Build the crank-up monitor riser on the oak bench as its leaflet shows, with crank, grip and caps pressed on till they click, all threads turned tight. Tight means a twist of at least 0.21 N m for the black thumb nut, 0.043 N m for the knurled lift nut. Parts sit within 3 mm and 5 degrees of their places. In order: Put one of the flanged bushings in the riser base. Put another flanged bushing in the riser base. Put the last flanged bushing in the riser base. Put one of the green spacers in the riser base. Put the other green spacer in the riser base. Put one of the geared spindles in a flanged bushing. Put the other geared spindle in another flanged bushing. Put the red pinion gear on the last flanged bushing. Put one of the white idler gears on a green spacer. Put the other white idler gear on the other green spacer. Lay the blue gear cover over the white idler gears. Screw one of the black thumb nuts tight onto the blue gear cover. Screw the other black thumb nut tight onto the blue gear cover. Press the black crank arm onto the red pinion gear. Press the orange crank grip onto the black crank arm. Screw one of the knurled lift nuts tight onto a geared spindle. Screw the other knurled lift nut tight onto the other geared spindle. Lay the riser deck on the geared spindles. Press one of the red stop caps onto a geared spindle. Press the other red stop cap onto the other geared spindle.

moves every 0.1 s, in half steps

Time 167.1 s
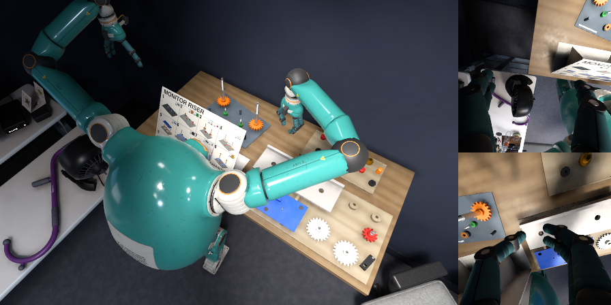C558 R552707406504600498564496423027t500477645i512521647m488521647e571651335 L392664467500600500586500449126t500575645i512426647m488426647e336641431

R563516413500504500500
R561518412500504500500
R561518412500504500500
R561520412500504500500
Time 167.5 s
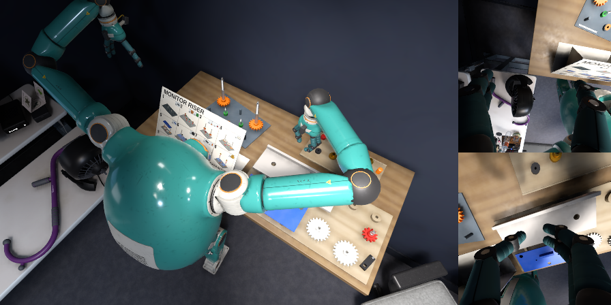C558 R564710389504600498562496421027t500477645i512521647m488521647e572652313 L392664467500600500586500449126t500575645i512426647m488426647e336641431

R560520413501504501500
R560520413
R563520413499504501500
R563522413500504500500
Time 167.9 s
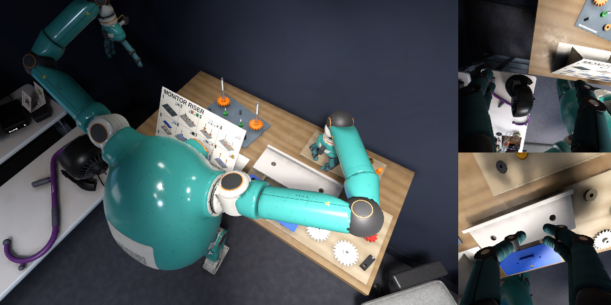C558 R577715370503600499560498420027t500477645i512521647m488521647e566651294 L392664467500600500586500449126t500575645i512426647m488426647e336641431

R561524412500504500500
R561524412500504500500
R563524413500504500500e471498452
R561524414500504500500e475502459
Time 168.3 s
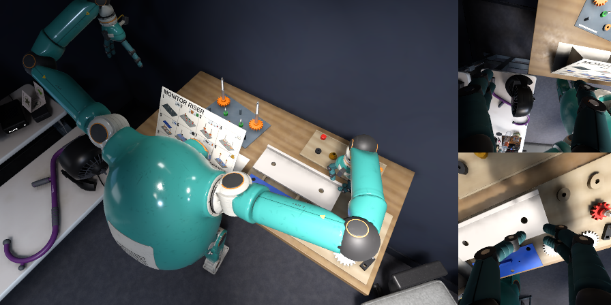C558 R592721348501600499557498418027t500477645i512521647m488521647e559649282 L392664467500600500586500449126t500575645i512426647m488426647e336641431

R561526414500504500500
R560528413500504500500
R560528413500504500500
R561530414500504500500
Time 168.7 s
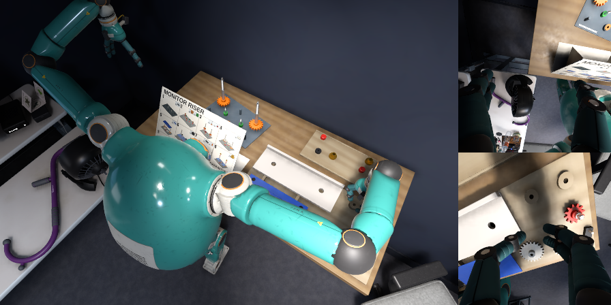C558 R605726330500600499555499416027t500477645i512521647m488521647e555649277 L392664467500600500586500449126t500575645i512426647m488426647e336641431

R560530416500504500500
R553530426
R543528439501502499500
R528524460
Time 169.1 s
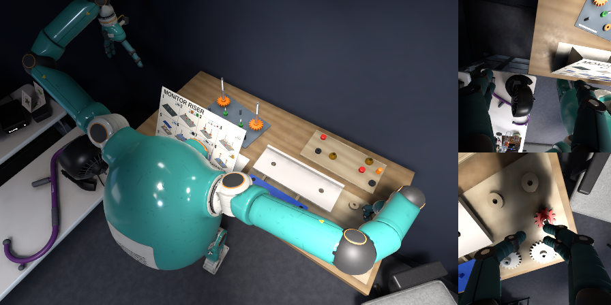C558 R616733314500600500553500415027t500477645i512521647m488521647e555649277 L392664467500600500586500449126t500575645i512426647m488426647e336641431

R517520474499502499500
R508512489
R503504497
hold
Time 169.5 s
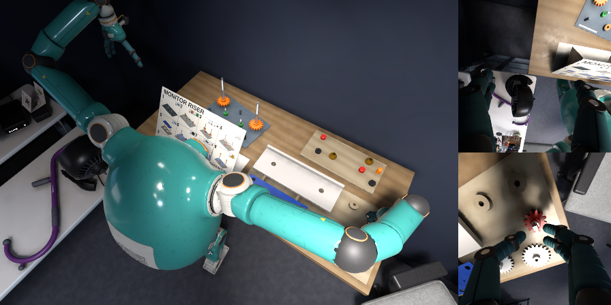C558 R618736310500600500552500415027t500477645i512521647m488521647e556650278 L392664467500600500586500449126t500575645i512426647m488426647e336641431

hold
hold
R504522501
R507544501
R504548501
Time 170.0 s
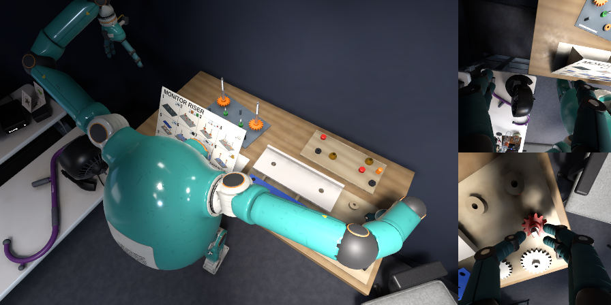C558 R619742310500600499552499415027t500477645i512521647m488521647e558651280 L392664467500600500586500449126t500575645i512426647m488426647e336641431

R501536501
R500524500
R500516500
R500508500
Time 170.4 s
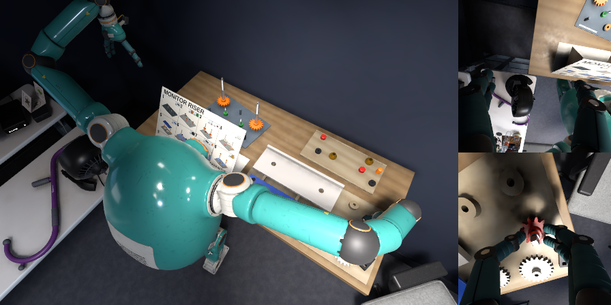C558 R619747311500600500552499415027t500477645i512521647m488521647e560652282 L392664467500600500586500449126t500575645i512426647m488426647e336641431

hold
Rt500504500i500496500m500496500
Rt500505500i500495500m500495500
Ri500495500m500495500
Ri500495500m500495500
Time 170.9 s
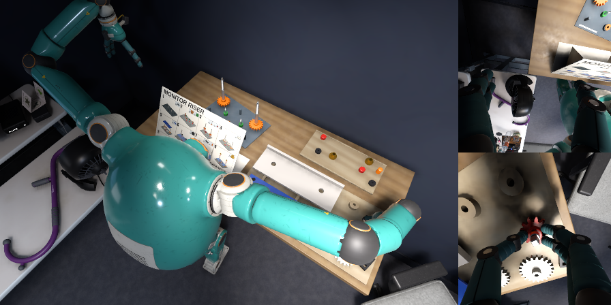C558 R619746311500600499552499415020t500481646i512517647m488518647e560652282 L392664467500600500586500449126t500575645i512426647m488426647e336641431

Ri500499499m500499499
Rt500507497i500495498m500496498
Rt500512495i500492497m500493497
Rt500513495i500491497m500492497
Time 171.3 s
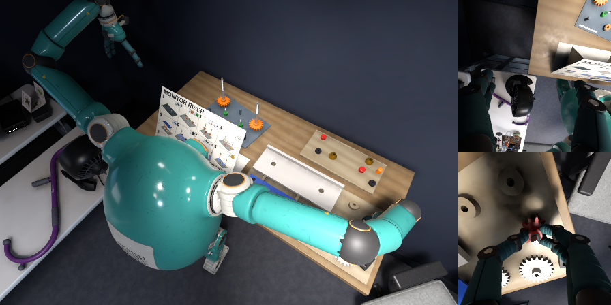C558 R619747311500600500552500415016t500483645i512516646m488515646e560652282 L392664467500600500586500449126t500575645i512426647m488426647e336641431

Ri500491497
hold
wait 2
R500488500
R499472501
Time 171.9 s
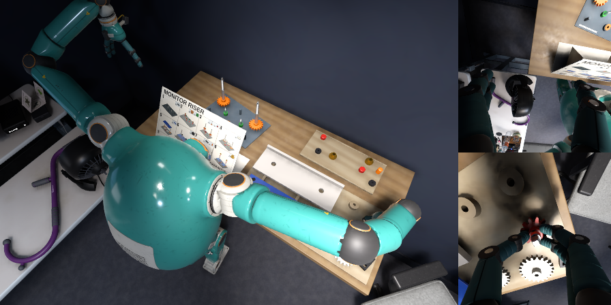C558 R619746311500600500552499415015t500484645i512516646m488515646e560651282 L392664467500600500586500449126t500575645i512426647m488426647e336641431

R492456509e484498479
R479446521
R457448544501500501500
R437460564
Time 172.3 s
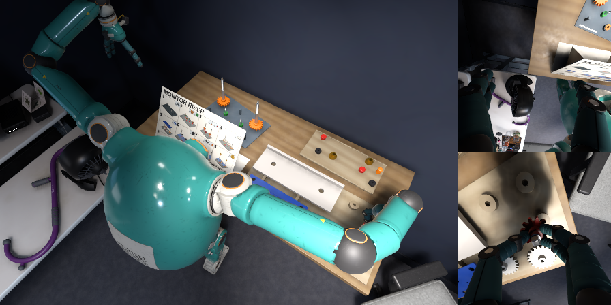C558 R614736315500600500552500415015t500484645i512516646m488515646e556650277 L392664467500600500586500449126t500575645i512426647m488426647e336641431

R427470574
R426476576
R426480576
R426484576e509506508
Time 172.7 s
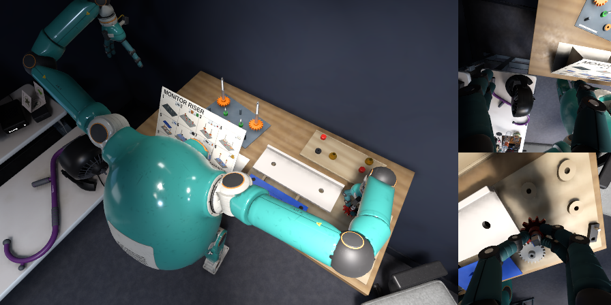C558 R599730332501600500552499415015t500484645i512516646m488515646e554648276 L392664467500600500586500449126t500575645i512426647m488426647e336641431

R425488577
R425488577500502503500
R423490576
R423492579
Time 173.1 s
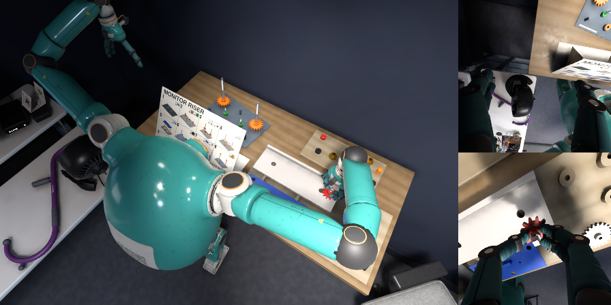C558 R582727348500600500551499414015t500484645i512516646m488515646e558649280 L392664467500600500586500449126t500575645i512426647m488426647e336641431

R425492577
R425492577
R425494577
R425496577
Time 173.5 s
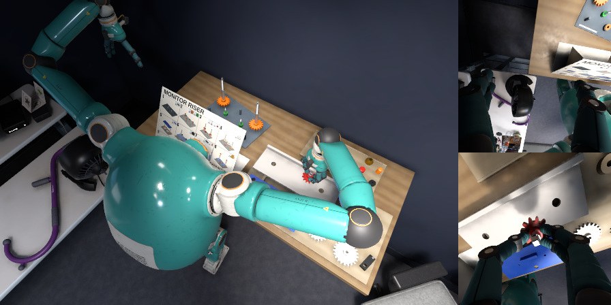C558 R566726365501600500551499414015t500484645i512516646m488515646e565651292 L392664467500600500586500449126t500575645i512426647m488426647e336641431

R425496577
R424496574500500503500i500490496e526506590
R425498577e524502596
R425498577e517504603
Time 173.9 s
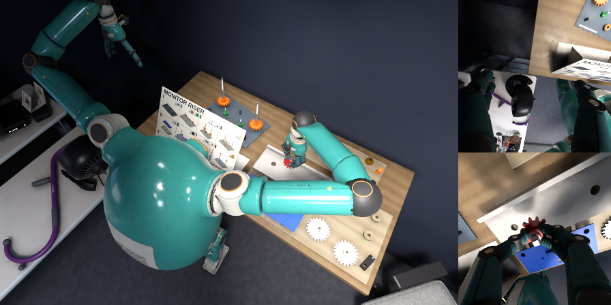C558 R550725382500600500551500414015t500484645i512516646m488515646e572653311 L392664467500600500586500449126t500575645i512426647m488426647e336641431

R425500577e510510610
R426498576e500510612
R426500576e491506612
R425504577e484508610
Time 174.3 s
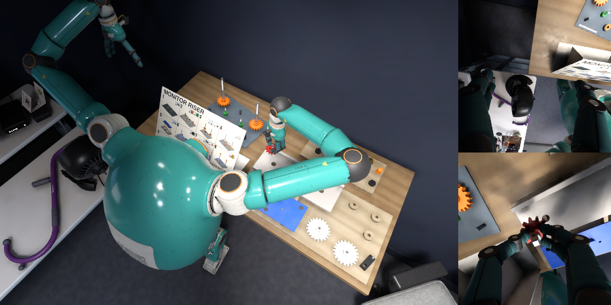C558 R534725399500600500551499414015t500484645i512516646m488515646e572655336 L392664467500600500586500449126t500575645i512426647m488426647e336641431

R425504577e476508608
R426504576501502501500e467508605
R426508576e460512604
R425506577e452510598
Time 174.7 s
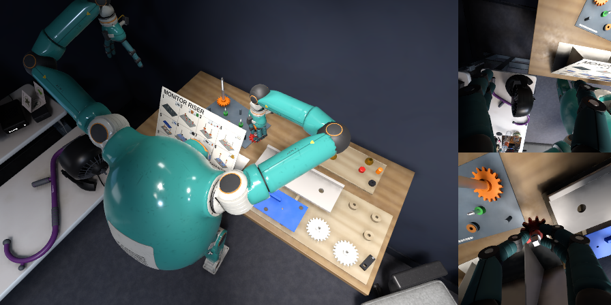C558 R518726416500600500550500414015t500484645i512516646m488515646e566657359 L392664467500600500586500449126t500575645i512426647m488426647e336641431

R425508577500500500500e445510594
R425512577e439512588
R426516576e437516581
R427518574e433516574
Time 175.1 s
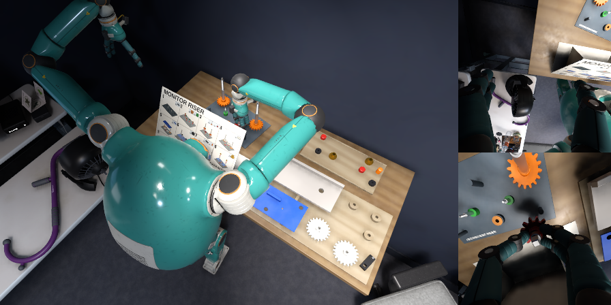C558 R501728433500600499550499414015t500484645i512516646m488515646e552660379 L392664467500600500586500449126t500575645i512426647m488426647e336641431

R430526572
R434528570
R447534554
R465534536
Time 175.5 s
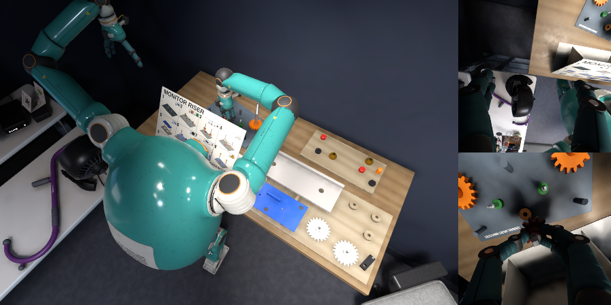C558 R488735447501600499550499414015t500484645i512516646m488515646e537665392 L391664467500600500586500449126t500575645i512426647m488426647e336641431

R482528519
R493518507
R499510501
hold
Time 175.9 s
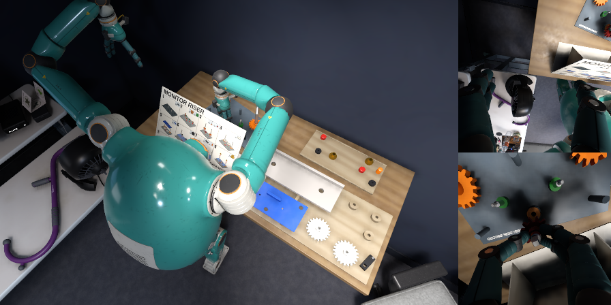C558 R485739449500600500550500414015t500484645i512516646m488515646e534668395 L392664467500600500586500449126t500575645i512426647m488426647e336641431

hold
hold
hold
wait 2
R516504513501500496500
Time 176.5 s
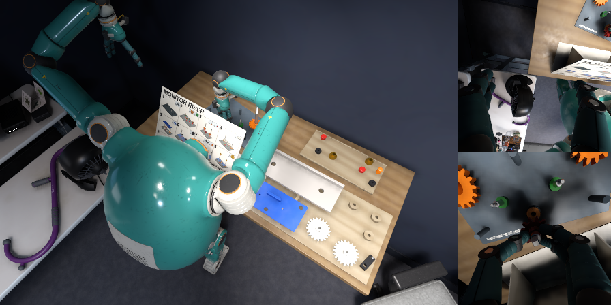C558 R485739450501600500550500414015t500484645i512516646m488515646e534668394 L392664467500600500586500449126t500575645i512426647m488426647e336641431

R530508524501500493500
R524510521500500494500
R510510510
R503508503
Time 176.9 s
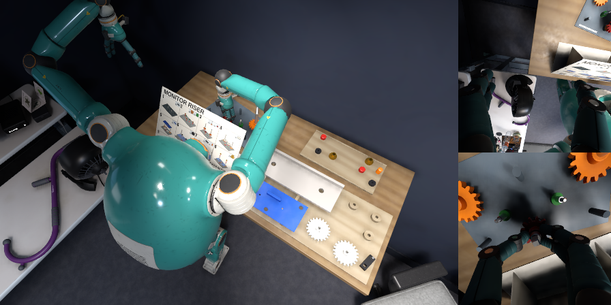C558 R490741453504600500550498414015t500484645i512516646m488515646e533669395 L392664467500600500586500449126t500575645i512426647m488426647e336641431

R500508500
R500508500
R500508500
R500506500
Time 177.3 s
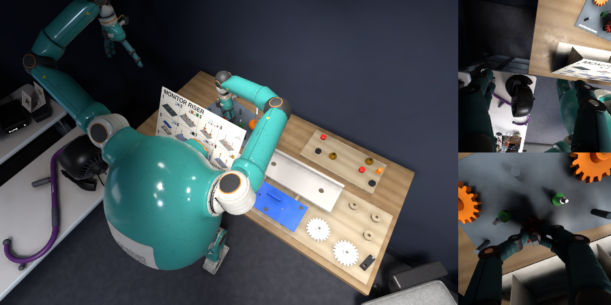C558 R490743453504600500550498414015t500484645i512516646m488515646e533670395 L392664467500600500586500449126t500575645i512426647m488426647e336641431

R500506500
R500506500
hold
hold
hold
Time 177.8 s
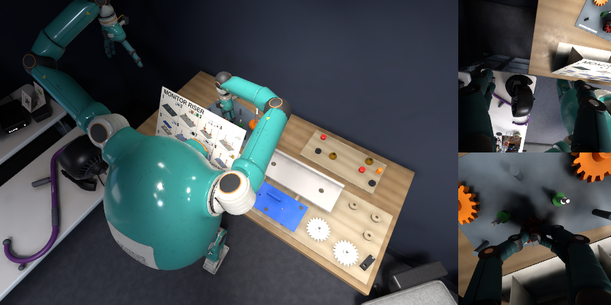C558 R490744453504600500550498414015t500484645i512516646m488515646e533671395 L392664467500600500586500449126t500575645i512426647m488426647e336641431

R500504500t500514495i500487495m500490497
R500510500t500524488i500479491m500481493
R500510500t500531482i500473487m500476489
R500506500t500524488i500480491m500482492
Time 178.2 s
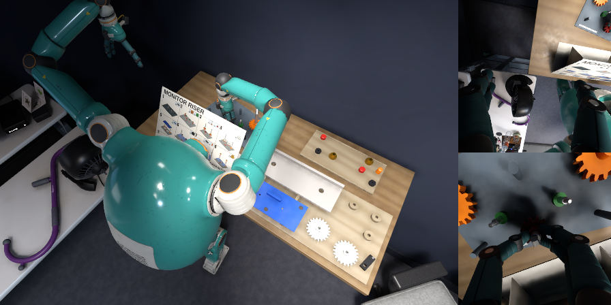C558 R490746453504600500550498414013t500484644i512515646m488514646e533671395 L392664467500600500586500449126t500575645i512426647m488426647e336641431

R500504500t500508497i500493498m500495498
Rt500499500i500501500m500502500
Rt500497500i500503500m500503500
Rt500497500i500503500m500504500
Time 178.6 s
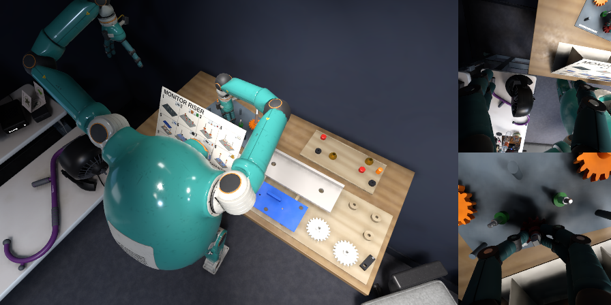C558 R490746453504600500550498414019t500482645i512518646m488517646e533672395 L392664467500600500586500449126t500575645i512426647m488426647e336641431

hold
Rt500498500
Rt500499500i500501500
hold
Rt500499500i500501500m500501500
Ri500501500
Ri500501500m500502500
Rt500499501m500501501
hold
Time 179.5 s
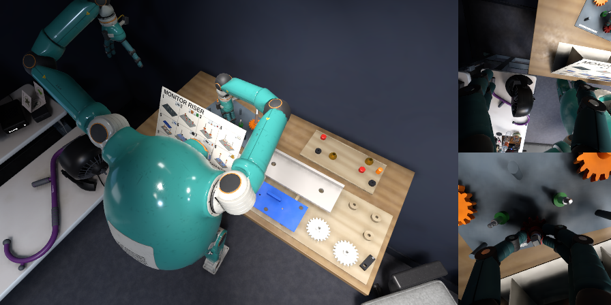C558 R490746453504600500550498414025t500479645i512520646m488520646e533672395 L392664467500600500586500449126t500575645i512426647m488426647e336641431

R500486500i500501500
R500464500t500499500m500501500
R508442491
R522432474
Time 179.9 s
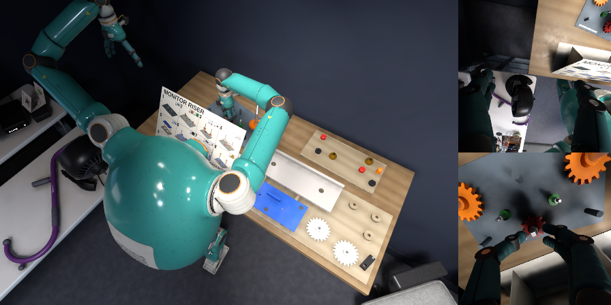C558 R491737452504600500550498414026t500478645i512521646m488521647e534668394 L392664467500600500586500449126t500575645i512426647m488426647e336641431

R542438454
R557456436
R567472426
R570482423
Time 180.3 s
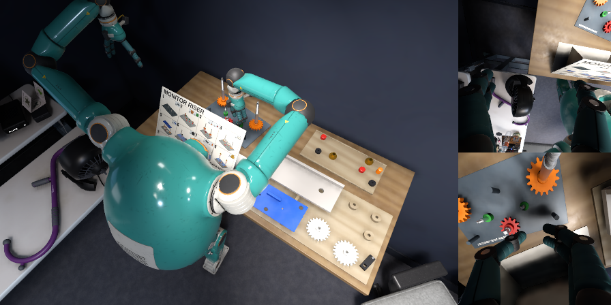C558 R503728438504600501550499414027t500478645i512521646m488521647e548660383 L392664467500600500586500449126t500575645i512426647m488426647e336641431

R570488420499502501500e570480420
R568492419e563482416
R568494419e558486412
R570498417499502501500
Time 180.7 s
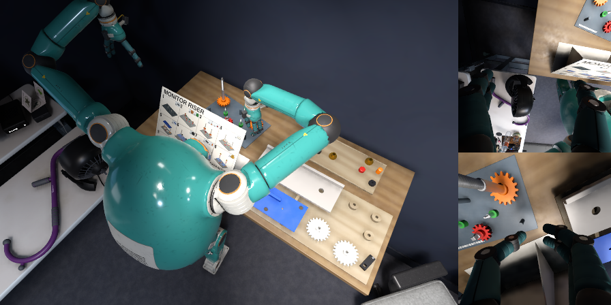C558 R518727420503600501549499413027t500478645i512521646m488521647e562657365 L392664467500600500586500449126t500575645i512426647m488426647e336641431

R568500419
R567498420
R567502417
R567504417499502499500
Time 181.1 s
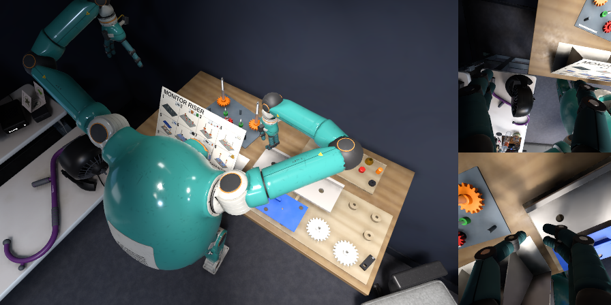C558 R533727402502600501549500413027t500478645i512521646m488521647e571656343 L392664467500600500586500449126t500575645i512426647m488426647e336641431

R567504417
R567504417499502501500
R566506416
R563508416
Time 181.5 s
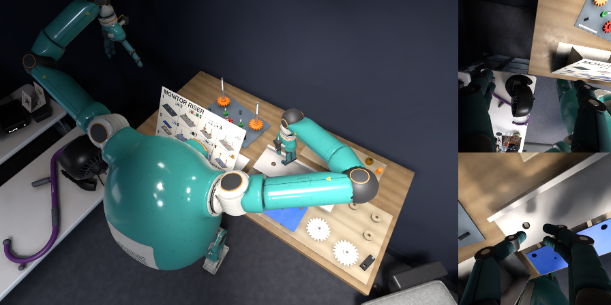C558 R547728384501600500548500412027t500478645i512521646m488521647e573655318 L392664467500600500586500449126t500575645i512426647m488426647e336641431

R563508416
R561508414500502500500
R560508413
R560510413
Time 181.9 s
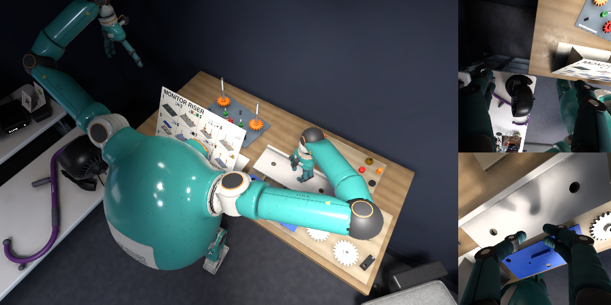C558 R560730365501600501547500412027t500478645i512521646m488521647e567652295 L392664467500600500586500449126t500575645i512426647m488426647e336641431

R557512413499502499500
R556512412e452490423
R553514409500502500500
R548514408
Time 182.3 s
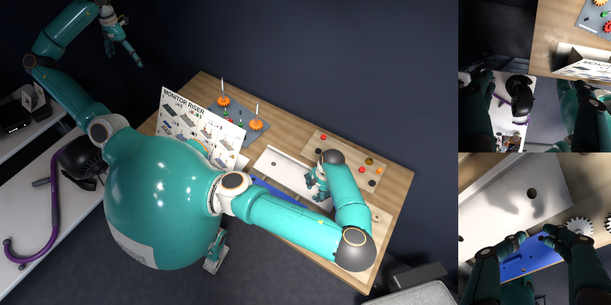C558 R572733345501600500546500411027t500478645i512521646m488521647e556650278 L392664467500600500586500449126t500575645i512426647m488426647e336641431

R541516403
R533520401499502501500
R519520409e450492454
R501518422
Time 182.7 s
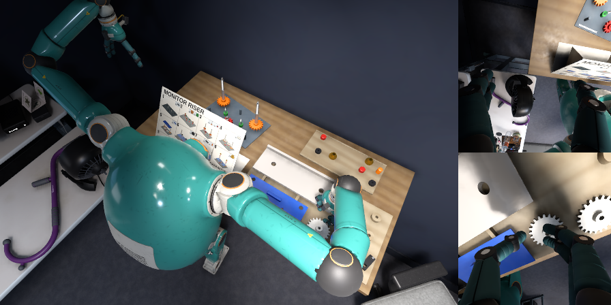C558 R577737325499600500545501411027t500478645i512521646m488521647e545647267 L392664467500600500586500449126t500575645i512426647m488426647e336641431

R488516444
R481512465499500499500
R484506485
R493502493
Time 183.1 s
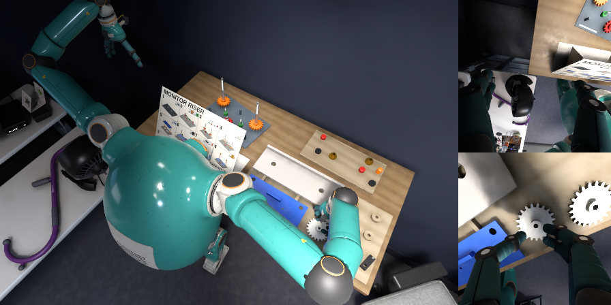C558 R574739319500600500545500411027t500478645i512521646m488521647e538645263 L392664467500600500586500449126t500575645i512426647m488426647e336641431

hold
hold
hold
R501522499
R501544499
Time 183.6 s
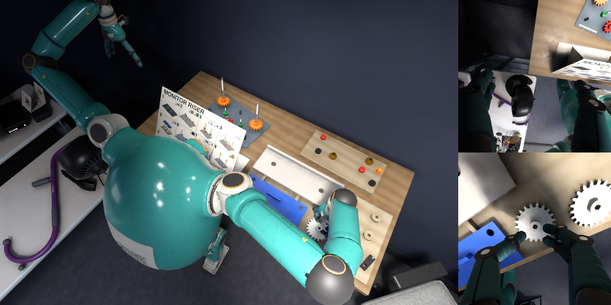C558 R574742318500600500545500411027t500478645i512521646m488521647e539645263 L391664467500600500586500449126t500575645i512426647m488426647e336641431

R501546499
R501534499e516508510
R500524500e510508504
R500514500
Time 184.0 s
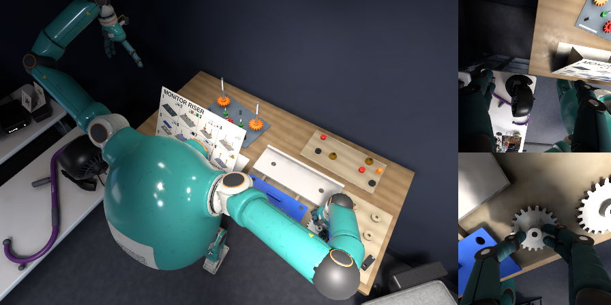C558 R574749318500600500545500411027t500478645i512521646m488521647e543647266 L392664467500600500586500449126t500575645i512426647m488426647e336641431

R500508500
hold
hold
Rt500504500i500496500m500496500
Rt500505500m500495500
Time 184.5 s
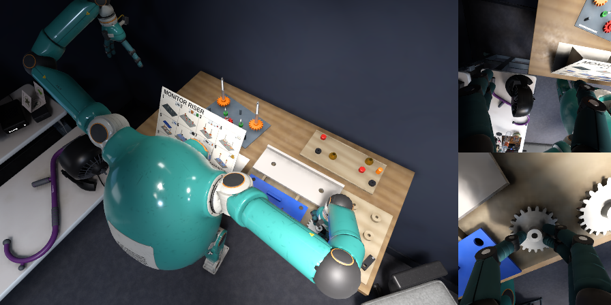C558 R574750318500600500545500411023t500479645i512520646m488520647e544647266 L392664467500600500586500449126t500575645i512426647m488426647e336641431

Ri500495500
Rt500505500i500495500m500495500
Rt500501500i500498500m500498500
Rt500506498i500496499m500495499
Rt500512494i500492496m500491496
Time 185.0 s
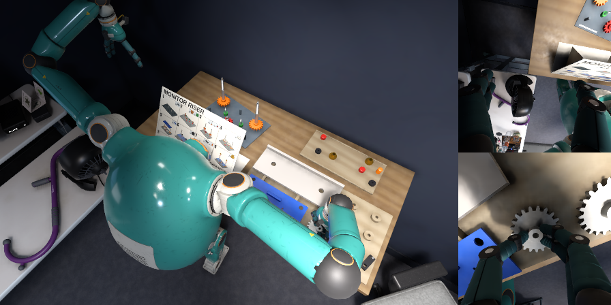C558 R574750318500600500545500411017t500482646i512516647m488516647e544647266 L392664467500600500586500449126t500575645i512426647m488426647e336641431

Rt500517492i500488495m500487495
Rm500488495
Rt500515494i500488496m500488496
hold
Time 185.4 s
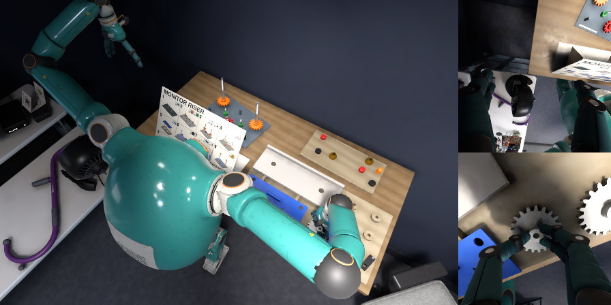C558 R574750318500600500545500411013t500485644i512515646m488515646e544647266 L392664467500600500586500449126t500575645i512426647m488426647e336641431

hold
R501486501
R504472504
R514456517
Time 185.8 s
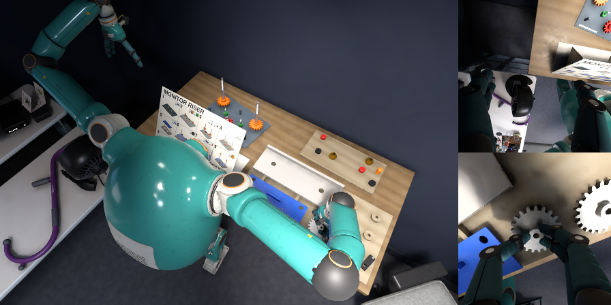C558 R575746319500600500545500411013t500485644i512515646m488515646e542646265 L392664467500600500586500449126t500575645i512426647m488426647e336641431

R522444535
R516434558
R502430575
R488430584e536512526
